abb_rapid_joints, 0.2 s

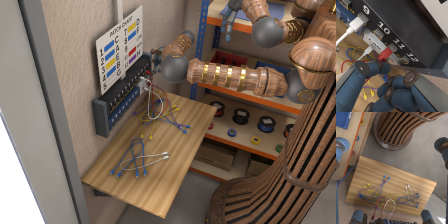R joints -73 104 57 136 -132 -113 -138, 355 -166 592, -19 15 -97, 43 90 5, 195, tips 0 -110 179, 109 0 179, 0 109 179, -109 0 179. L joints 15 91 -103 100 -127 76 91, 760 -91 309, 57 -3 -82, 82 -5 57, 0, tips 0 -21 147, 17 0 179, 0 24 105, -19 0 179. Torso joints 477. Base. Camera 266 1226 1254, 22 -72 -66, -94 -34 5
T_ROB_R: MoveAbsJ [-72.7,103.9,56.8,136.1,-132.2,-112.9,-138.0], vmax, fine, tool0;
T_ROB_R: g_MoveTo 195.4;
T_ROB_R: Set_thumb [0.0,-109.7,178.9];
T_ROB_R: Set_index [109.4,0.0,179.0];
T_ROB_R: Set_middle [0.0,109.5,179.0];
T_ROB_R: Set_ring [-109.4,0.0,179.0];
T_ROB_L: MoveAbsJ [14.5,91.2,-102.6,100.3,-127.0,75.8,91.1], vmax, fine, tool0;
T_ROB_L: g_MoveTo 0.0;
T_ROB_L: Set_thumb [0.0,-21.2,146.9];
T_ROB_L: Set_index [16.8,-0.1,178.8];
T_ROB_L: Set_middle [0.0,24.0,104.7];
T_ROB_L: Set_ring [-19.5,-0.3,179.0];
Set_torso [477.3];
Set_base [0.0,0.0,0.0];

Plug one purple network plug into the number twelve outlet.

T_ROB_R: Set_thumb [0.0,-109.6,178.9];
T_ROB_R: Set_middle [0.0,109.4,179.0];
T_ROB_L: MoveAbsJ [14.6,91.2,-102.6,100.5,-127.0,75.9,91.2], vmax, fine, tool0;
T_ROB_L: Set_thumb [0.0,-25.8,140.2];
T_ROB_L: Set_index [17.6,-0.6,179.1];
T_ROB_L: Set_middle [0.0,24.9,110.4];
T_ROB_L: Set_ring [-19.6,-0.3,179.0];
Set_base [-0.1,0.0,0.0];
